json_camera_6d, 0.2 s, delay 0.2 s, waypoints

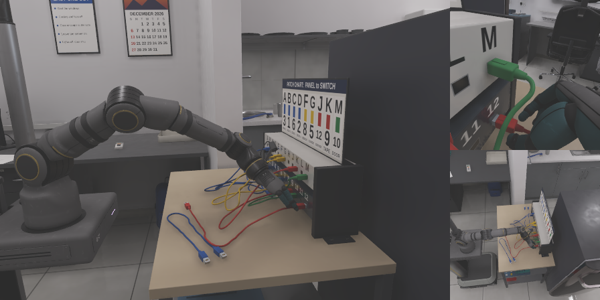R 178 143 785, 63 73 26, 13 23 -96, 11, tips 12 23 104, 13 57 105, 5 36 62. Base. Camera 394, -3 -97 -23
{"arm": {"position": [0.178, 0.143, 0.785], "rotation": [0.764, -0.644, -0.052, 0.129, 0.231, -0.964], "gripper": 0.011, "thumb": [0.012, 0.023, 0.104], "index": [0.013, 0.057, 0.105], "middle": [0.005, 0.036, 0.062]}, "base": [0.000, 0.000, 0.000]}

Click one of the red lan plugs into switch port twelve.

{"arm": {"position": [0.188, 0.145, 0.787], "rotation": [0.766, -0.641, -0.054, 0.127, 0.233, -0.964], "gripper": 0.011, "thumb": [0.012, 0.023, 0.104], "index": [0.013, 0.057, 0.105], "middle": [0.005, 0.037, 0.062]}, "base": [0.000, 0.000, 0.001]}
